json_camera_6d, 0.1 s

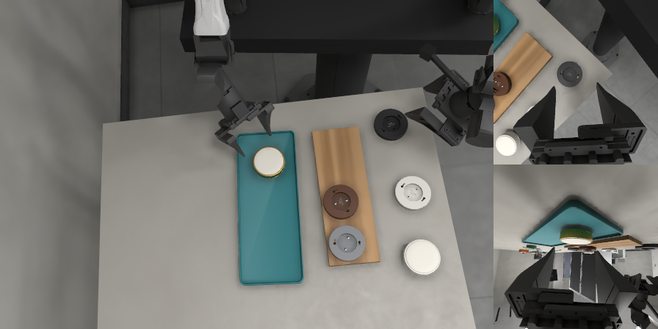R 18 -51 1161, 57 77 29, 78 -62 12, 75. L 370 -136 1088, -26 12 96, 60 -76 26, 75. Camera 1129, -10 -34 -93
{"right": {"position": [0.018, -0.051, 1.161], "rotation": [-0.273, -0.159, 0.949, 0.776, -0.619, 0.120], "gripper": 0.075}, "left": {"position": [0.370, -0.136, 1.088], "rotation": [-0.755, -0.643, -0.127, 0.602, -0.757, 0.256], "gripper": 0.075}}

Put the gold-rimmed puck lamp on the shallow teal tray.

{"right": {"position": [-0.001, -0.076, 1.143], "rotation": [-0.273, -0.156, 0.949, 0.776, -0.619, 0.121], "gripper": 0.075}, "left": {"position": [0.370, -0.136, 1.088], "rotation": [-0.755, -0.643, -0.128, 0.601, -0.757, 0.256], "gripper": 0.075}}
